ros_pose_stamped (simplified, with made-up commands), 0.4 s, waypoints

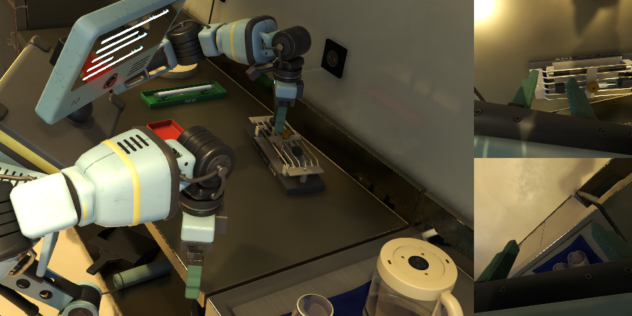R 424 -338 211, 0 0 -100, 0 100 0, 110. L 606 242 176, 0 0 -100, 0 100 0, 44. Base. Camera 415 -1079 881, 6 85 -53, 99 -1 11
right_pose: {position: {x: 0.4243, y: -0.3378, z: 0.2109}, orientation: {x: 0.000, y: 1.000, z: 0.000, w: 0.001}}
right_gripper: {position: 0.1100}
left_pose: {position: {x: 0.6057, y: 0.2416, z: 0.1759}, orientation: {x: 0.000, y: -1.000, z: 0.002, w: 0.001}}
left_gripper: {position: 0.0435}
base: {forward: 0.0000, left: 0.0000, turn_left: 0.000}

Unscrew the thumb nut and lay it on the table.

right_pose: {position: {x: 0.4243, y: -0.3378, z: 0.2108}, orientation: {x: 0.000, y: 1.000, z: 0.000, w: 0.000}}
left_pose: {position: {x: 0.6492, y: 0.3395, z: 0.1592}, orientation: {x: 0.004, y: -1.000, z: -0.002, w: -0.001}}
base: {forward: -0.0001, left: 0.0002, turn_left: 0.000}
